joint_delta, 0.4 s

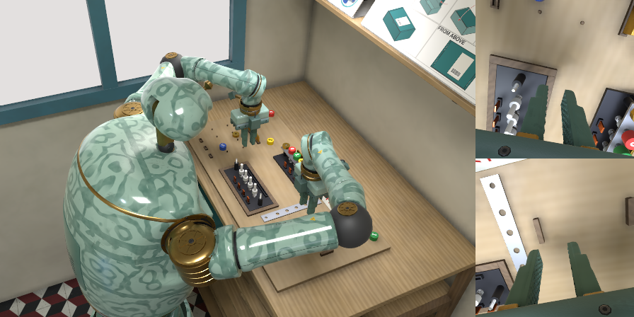R joints 119 24 -102 102 -108 98 -134, 499 -70 97, 0 0 -100, 1 -100 0, 30. L joints 104 57 -82 119 135 -118 12, 466 243 104, -1 -2 -100, 100 0 -1, 17. Torso joints 197. Base. Camera -89 -834 1080, 33 68 -65, 91 -41 2

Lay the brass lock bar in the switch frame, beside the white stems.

L458567533370475477315500 B500500500
